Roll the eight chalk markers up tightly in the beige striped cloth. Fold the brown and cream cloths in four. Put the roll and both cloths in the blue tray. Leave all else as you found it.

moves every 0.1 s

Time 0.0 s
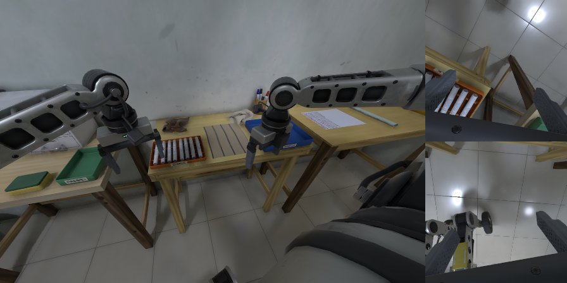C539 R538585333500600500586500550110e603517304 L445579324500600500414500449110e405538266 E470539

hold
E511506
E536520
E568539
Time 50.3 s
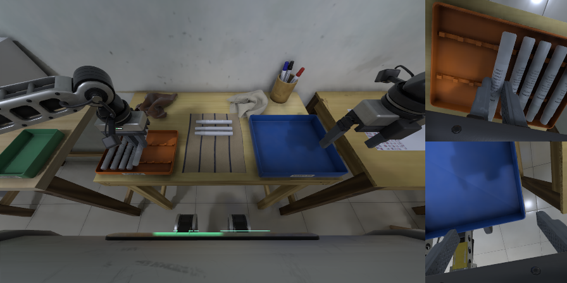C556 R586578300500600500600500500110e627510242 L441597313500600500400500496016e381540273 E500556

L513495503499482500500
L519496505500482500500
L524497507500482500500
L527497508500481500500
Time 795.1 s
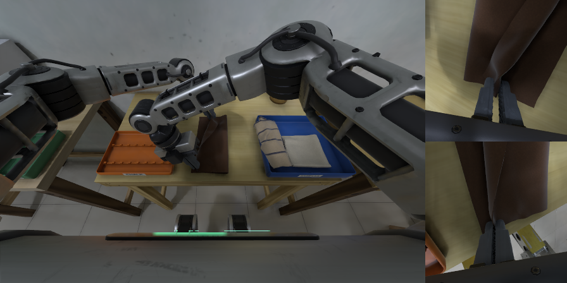C556 R488603293542590486591458500002e531524301 L501603348543590501410543499009e425538300 E500556

L500499500500500500500
L499500500
R499499500 L498499500
L498499500
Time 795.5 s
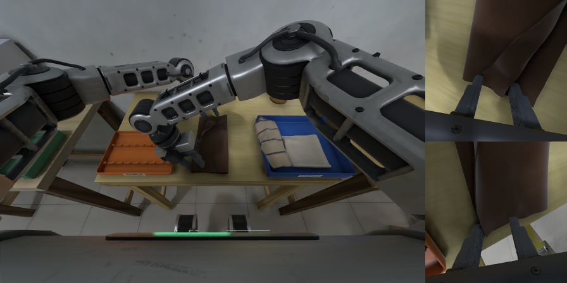C556 R488603293542590486591458500038e531524301 L500602348543590500410543499038e425538300 E500556

R498498500 L498498500
R498498500 L497498500
R497496500 L496496500500500501500
R496494500500500501500 L495494500
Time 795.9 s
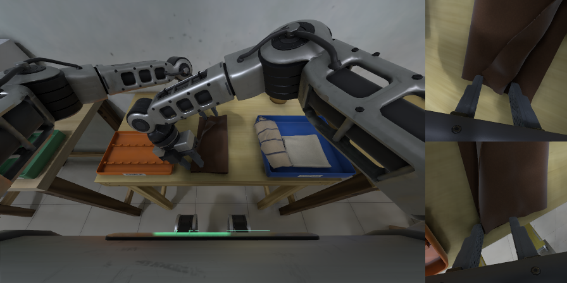C556 R487601293542590486591458500038e530523301 L499601348542591500409542499038e424537300 E500556

R495491500500500502500 L493491500500500502500
R495487500500500503500 L491487500500500503500
R494483500500500503500 L490484500
R492481500500500502500 L488482500500500502500
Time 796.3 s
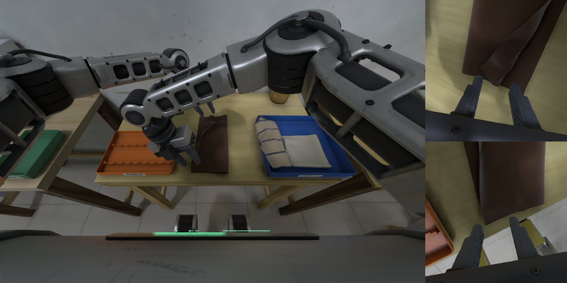C556 R485596293538591486592461500038e531521301 L496596348539592501408539499038e421534300 E500556

R493485500500500501500 L490484500500500502500
hold
hold
R500500500
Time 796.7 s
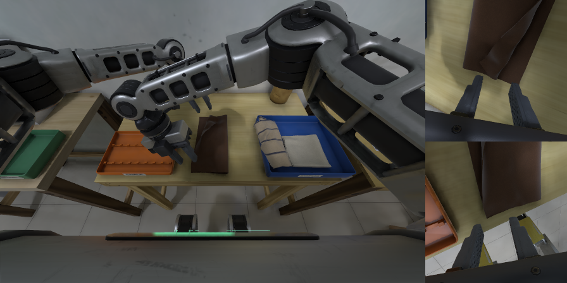C556 R483592293537592486593462500038e531519301 L493592348538593501407538499038e420531299 E500556

L500500500
R504497501501498503503 L502500499500500502462
R513491502502494506500 L506500497500499505500
R520487503504492509495 L510500495499499507500
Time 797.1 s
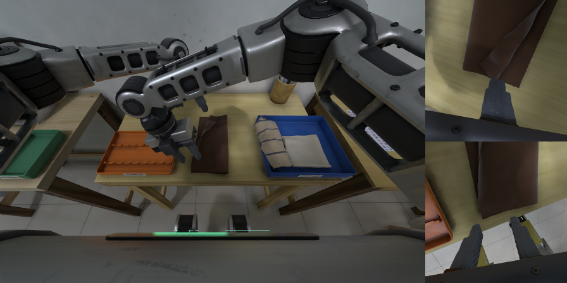C556 R487590294533594490595468505038e535517302 L495592347533594501406533498000e421530300 E500556

R522486503504491510500 L511500495499499508500
R522488504504491510500e538483504 L510500496500498508500e517490505
R522491504504491510500e538485502 L509501495500498508500e516490505
R522493504502489509500 L508501495500499507500
